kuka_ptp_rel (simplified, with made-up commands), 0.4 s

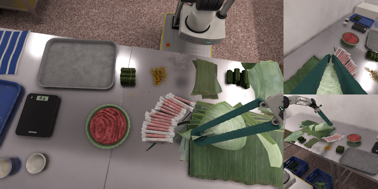R joints -7 24 90 142 -56 83, 998 -95 167, 31 -47 -82, -84 -55 -1, 2. Torso joints 165. Camera 1057 -339 789, -31 -2 -95, -15 99 2

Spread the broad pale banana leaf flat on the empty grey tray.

PTP_REL {A1 5.77, A2 -2.54, A3 4.01, A4 -0.45, A5 2.77, A6 -1.15}
GRIP(0.0)
